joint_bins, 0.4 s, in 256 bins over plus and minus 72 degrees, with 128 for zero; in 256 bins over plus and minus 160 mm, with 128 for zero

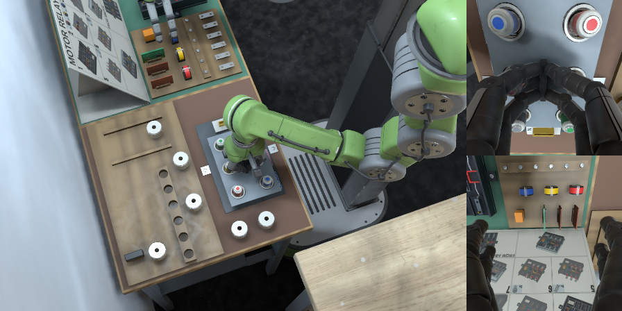R joints 22 -33 88 61 113 156 2, 415 -330 208, 0 0 -100, 0 100 0, 126, tips 18 -74 147, 18 74 147, -18 74 147, -18 -74 147. L joints -30 -18 17 110 125 141 -26, 325 56 53, 0 0 -100, 100 -2 0, 1, tips 19 7 146, 18 -10 147, -18 -10 146, -18 7 146. Torso joints 780. Base. Camera 513 488 1261, -13 -35 -93, -94 33 1

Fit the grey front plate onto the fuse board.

128 128 128 128 128 128 128 255 128 128 128 128 128 128 128 128 128 128 128 128 128 129 126 127 131 124 131 0 128 128 128 128 128 128 128 128 128 128 128 128 128 128 128 128
